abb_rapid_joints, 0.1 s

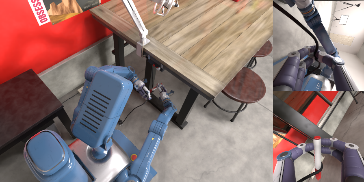R joints 104 -19 49 126 -58 5, 751 164 353, 46 89 3, 56 -26 -78, 11, tips 0 -17 130, 12 12 130, -12 11 129. L joints 143 15 92 58 -78 58, 552 96 442, -2 -94 -35, 9 -35 93, 0, tips 0 -4 140, 12 -9 144, -12 2 144. Torso joints 15. Camera -26 -311 1491, 43 40 -81, 71 -70 3
T_ROB_R: MoveAbsJ [103.5,-19.1,48.8,125.7,-58.4,5.1], vmax, fine, tool0;
T_ROB_R: g_MoveTo 11.1;
T_ROB_R: Set_thumb [0.0,-16.7,129.5];
T_ROB_R: Set_index [11.5,11.8,129.6];
T_ROB_R: Set_middle [-11.5,11.2,129.1];
T_ROB_L: MoveAbsJ [143.2,15.2,91.6,58.0,-77.9,57.8], vmax, fine, tool0;
T_ROB_L: g_MoveTo 0.0;
T_ROB_L: Set_thumb [0.0,-4.4,140.3];
T_ROB_L: Set_index [11.5,-8.6,143.6];
T_ROB_L: Set_middle [-11.5,2.2,143.9];
Set_torso [15.4];

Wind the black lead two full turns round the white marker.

T_ROB_R: MoveAbsJ [103.3,-19.1,48.6,125.8,-58.5,4.8], vmax, fine, tool0;
T_ROB_R: g_MoveTo 0.0;
T_ROB_R: Set_thumb [0.0,2.8,116.8];
T_ROB_R: Set_index [11.5,-5.2,118.9];
T_ROB_R: Set_middle [-11.5,-4.0,119.8];
T_ROB_L: MoveAbsJ [143.2,15.2,91.6,58.0,-77.8,57.8], vmax, fine, tool0;
T_ROB_L: Set_thumb [0.0,-31.4,118.4];
T_ROB_L: Set_index [11.5,14.4,130.5];
T_ROB_L: Set_middle [-11.5,28.4,126.9];
